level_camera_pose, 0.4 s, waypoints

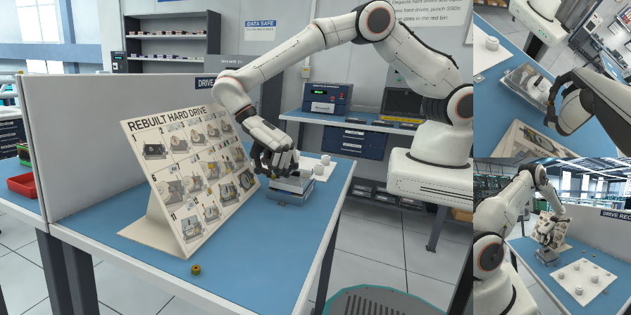R 120 315 775, 3 100 -1, 92 -3 -39, 1, tips 26 51 154, 33 81 157, 9 64 89, -15 61 80, -31 59 72. Base. Camera 369, 1 31 95, 100 -4 0
R530579444503600499592497461001t500500500i500500500m500500500r500500500l500500500 B500500500

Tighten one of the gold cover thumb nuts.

R530579444503600498593497464000t504513494i497482489l501500500
